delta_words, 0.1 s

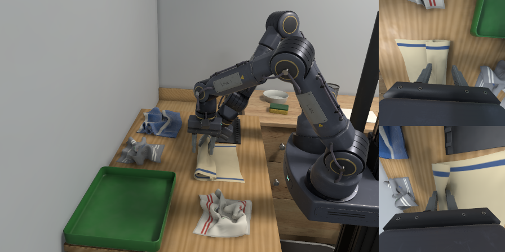R 74 671 1153, -47 88 7, 87 48 -12, 21. L 61 619 1031, -2 100 0, -99 -2 13, 50. Base. Camera 706, 1 46 89, 100 -2 0

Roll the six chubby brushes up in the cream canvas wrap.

R away 1 tipaway 0 close 1 L right 0 tipaway 0 B500500500
